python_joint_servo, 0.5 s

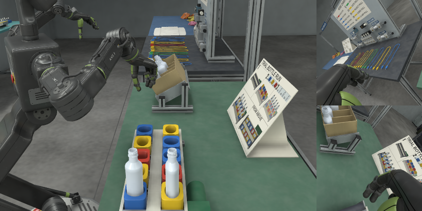R joints 91 95 -62 135 93 -76 27, 343 -320 254, 4 0 -100, 96 26 3, 33, tips 15 23 124, 24 71 125, 6 71 125, -10 41 65, -22 39 60. L joints 108 95 -67 132 71 -89 52, 373 413 337, 30 11 -95, -89 -32 -32, 96, tips 15 12 123, 21 -106 124, 4 -106 125, -13 -107 122, -28 -104 102. Torso joints 353. Base. Camera -144 -1337 654, 43 81 -39, 88 -48 -2
right.servo_j([1.586, 1.658, -1.085, 2.357, 1.615, -1.318, 0.477])
right.gripper.move(0.033)
right.move_thumb(0.015, 0.023, 0.124)
right.move_index(0.024, 0.071, 0.125)
right.move_middle(0.006, 0.071, 0.125)
right.move_ring(-0.010, 0.041, 0.065)
right.move_little(-0.022, 0.039, 0.060)
left.servo_j([1.880, 1.660, -1.170, 2.312, 1.237, -1.548, 0.902])
left.gripper.move(0.096)
left.move_thumb(0.015, 0.012, 0.123)
left.move_index(0.021, -0.106, 0.124)
left.move_middle(0.004, -0.106, 0.125)
left.move_ring(-0.013, -0.107, 0.122)
left.move_little(-0.028, -0.104, 0.102)
torso.move(0.353)
base.move(0.000, 0.000, 0.000)

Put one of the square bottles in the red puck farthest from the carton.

right.servo_j([1.626, 1.168, -1.174, 2.373, 1.249, -1.472, 0.894])
right.move_index(0.024, 0.071, 0.126)
right.move_little(-0.021, 0.039, 0.060)
left.servo_j([1.877, 1.663, -1.173, 2.314, 1.235, -1.543, 0.903])
torso.move(0.354)
